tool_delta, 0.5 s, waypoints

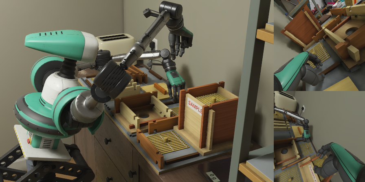R 152 463 1373, -1 100 0, 49 0 87, 31, tips 15 24 124, 24 70 125, 6 69 125, -10 40 66, -21 39 59. L 179 793 1674, 2 100 -3, -43 3 90, 24, tips 14 -27 124, 23 -66 125, 6 -67 125, -10 -40 66, -21 -39 60. Base. Camera 842, 0 41 91, 100 0 0

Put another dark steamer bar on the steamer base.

R500500500500500500501t500500500i500500500m500500500r500500499l500500500 L500506500497500500500t500499500i500500500m500500500r500499500l500500500 B500500500
